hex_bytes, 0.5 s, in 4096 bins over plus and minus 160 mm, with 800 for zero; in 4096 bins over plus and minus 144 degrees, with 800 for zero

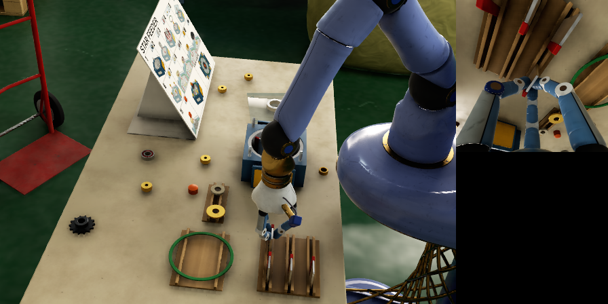R 129 929 918, 1 100 -1, -99 1 12, 0, tips 0 -11 145, 5 4 144, -6 4 144. Base. Camera 980, 3 61 79, 100 -4 0

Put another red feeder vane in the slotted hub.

75C8015ED7FB7FA79CFFF800800800800800800800800800800800800
